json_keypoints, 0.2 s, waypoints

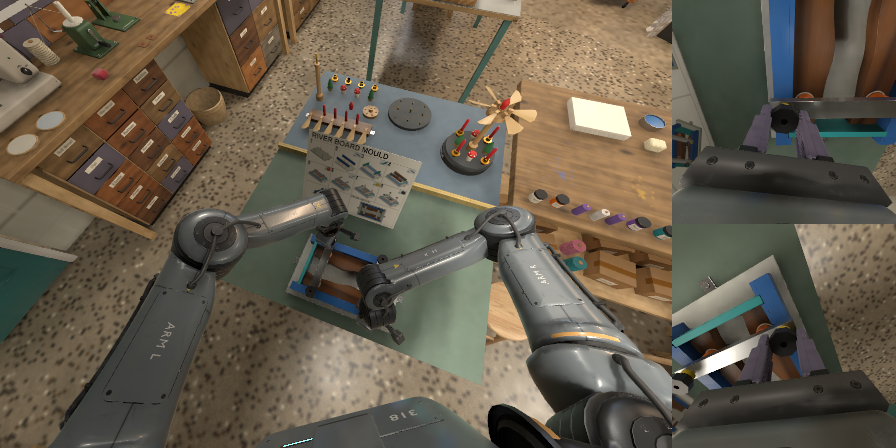R 214 -114 925, 0 0 -100, -68 73 0, 34. L 481 -44 921, 0 0 -100, -73 68 0, 34. Base. Head -12 67. Camera 217 -12 1705, 38 -8 -92, -20 -98 0
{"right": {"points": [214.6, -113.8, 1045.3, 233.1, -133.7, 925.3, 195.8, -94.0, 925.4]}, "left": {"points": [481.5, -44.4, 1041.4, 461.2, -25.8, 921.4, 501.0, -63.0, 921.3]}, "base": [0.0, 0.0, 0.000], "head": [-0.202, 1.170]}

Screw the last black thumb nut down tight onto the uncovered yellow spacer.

{"right": {"points": [215.4, -115.0, 1043.3, 220.0, -123.9, 923.3, 210.5, -106.2, 923.3]}, "left": {"points": [481.4, -44.5, 1042.4, 458.1, -21.1, 922.5, 503.9, -67.8, 922.3]}, "base": [0.0, 0.1, 0.000]}
